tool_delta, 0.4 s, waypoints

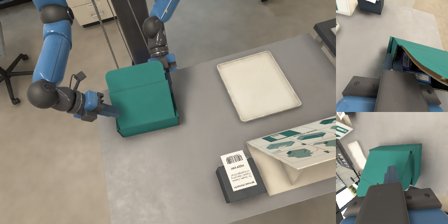R -238 642 307, 60 79 10, -78 61 -16, 0. L -67 694 414, 18 58 -79, -97 -5 -25, 6. Base. Camera 805, -9 90 42, 100 10 0

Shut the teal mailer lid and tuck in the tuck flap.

R496486521501498500501 L500500500500500500494 B500500500
